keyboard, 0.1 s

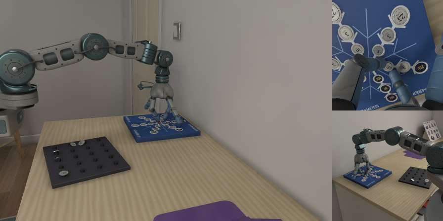R -10 365 1088, 0 100 0, 79 0 61, 16, tips 0 -17 158, 123 0 139, 0 18 158, -123 0 139. Base. Camera 403, 1 29 96, 100 -3 0

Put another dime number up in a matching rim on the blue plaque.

> r1 x1 thumb 0 2 0
